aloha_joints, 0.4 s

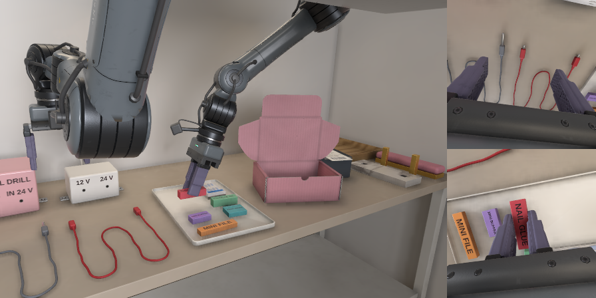R joints 76 12 -123 79 -32 -1 -108, 459 16 64, 3 35 -93, 100 -9 0, 21. L joints 21 5 -3 84 25 -106 155, 542 295 155, 0 0 -100, -4 -100 0, 94. Torso joints 704. Base. Camera -241 382 380, 81 -53 -26, -54 -84 3
[0.367, 0.094, -0.056, 1.459, 0.429, -1.843, 2.707, 1.00, 1.322, 0.211, -2.146, 1.380, -0.566, -0.018, -1.878, 0.22, 0.704, 0.000, 0.000, 0.000]

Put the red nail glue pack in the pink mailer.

[0.367, 0.094, -0.056, 1.459, 0.429, -1.842, 2.707, 1.00, 1.359, 0.481, -2.050, 1.725, -0.647, -0.333, -1.450, 0.19, 0.704, 0.000, 0.000, 0.000]
